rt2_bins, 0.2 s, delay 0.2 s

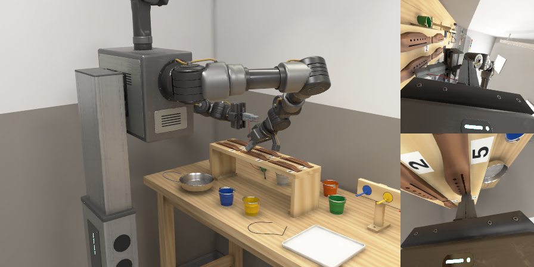R 488 -33 194, -10 70 -71, -99 -14 0, 0. L 541 -8 303, 14 -99 0, 0 0 100, 0. Base. Camera -615 -1332 726, 53 80 -27, 83 -56 -2

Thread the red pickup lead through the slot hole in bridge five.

0 128 128 128 128 128 128 162 128 128 128 128 128 128 255 128 128 128
